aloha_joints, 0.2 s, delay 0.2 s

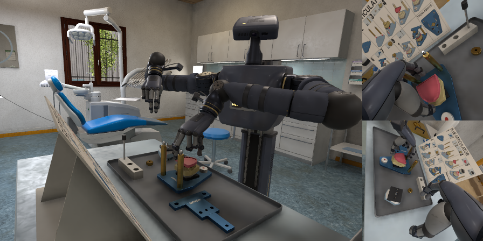R joints 70 82 -46 134 94 -74 18, 395 -257 196, 0 -1 -100, 82 58 -1, 73, tips 15 3 124, 24 90 125, 6 91 125, -10 41 66, -21 39 59. L joints 83 26 -84 114 50 -83 73, 503 2 90, 0 0 -100, -96 26 0, 68, tips 15 -5 125, 24 -88 125, 6 -88 126, -10 -41 65, -22 -39 59. Torso joints 654. Camera 1031 389 330, -76 -61 -20, -63 77 3
[1.451, 0.458, -1.469, 1.994, 0.878, -1.453, 1.269, 0.71, 0.015, -0.005, 0.125, 0.024, -0.088, 0.125, 0.006, -0.088, 0.126, -0.010, -0.041, 0.065, -0.022, -0.039, 0.059, 1.216, 1.440, -0.802, 2.343, 1.643, -1.288, 0.307, 0.76, 0.015, 0.003, 0.124, 0.024, 0.090, 0.125, 0.006, 0.091, 0.125, -0.010, 0.041, 0.066, -0.021, 0.039, 0.059, 0.654]

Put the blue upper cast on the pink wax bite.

[1.511, 0.641, -1.420, 2.145, 0.995, -1.444, 1.187, 0.71, 0.015, -0.005, 0.125, 0.024, -0.088, 0.125, 0.006, -0.089, 0.126, -0.010, -0.040, 0.066, -0.021, -0.039, 0.059, 1.112, 1.274, -0.962, 2.347, 1.465, -1.149, 0.201, 0.76, 0.015, 0.003, 0.124, 0.024, 0.090, 0.125, 0.006, 0.091, 0.125, -0.010, 0.041, 0.065, -0.020, 0.038, 0.059, 0.655]
